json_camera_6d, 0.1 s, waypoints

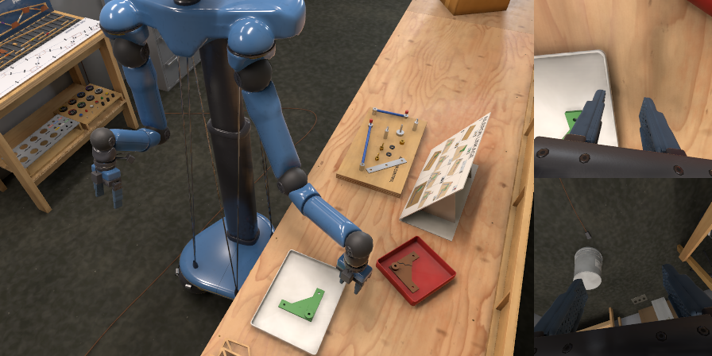R -548 71 1467, -9 87 48, 79 36 -50, 94. L 264 334 1336, 4 67 74, 73 48 -48, 44. Base. Camera 1286, -3 -67 -74
{"right": {"position": [-0.548, 0.071, 1.467], "rotation": [0.605, -0.330, 0.724, 0.791, 0.356, -0.498], "gripper": 0.094}, "left": {"position": [0.264, 0.334, 1.336], "rotation": [0.677, -0.565, 0.471, 0.735, 0.482, -0.477], "gripper": 0.044}, "base": [0.000, 0.000, 0.000]}

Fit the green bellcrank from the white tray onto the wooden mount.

{"right": {"position": [-0.547, 0.072, 1.468], "rotation": [0.605, -0.329, 0.725, 0.791, 0.356, -0.498], "gripper": 0.094}, "left": {"position": [0.204, 0.358, 1.318], "rotation": [0.812, -0.453, 0.368, 0.583, 0.587, -0.562], "gripper": 0.044}, "base": [0.000, 0.000, -0.001]}
